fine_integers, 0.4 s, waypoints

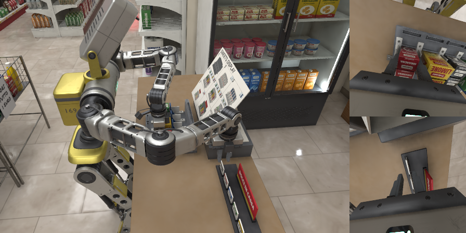R 526 -262 97, 0 0 -100, 100 0 0, 24. L 279 -82 81, 0 0 -100, 0 100 0, 45. Base. Camera 276 -941 844, 7 79 -61, 100 -9 -1
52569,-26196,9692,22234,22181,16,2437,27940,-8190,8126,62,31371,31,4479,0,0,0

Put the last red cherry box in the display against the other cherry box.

52552,-26183,9710,22232,22194,32,2437,27967,-8192,7835,61,31373,35,3853,-22,1,1
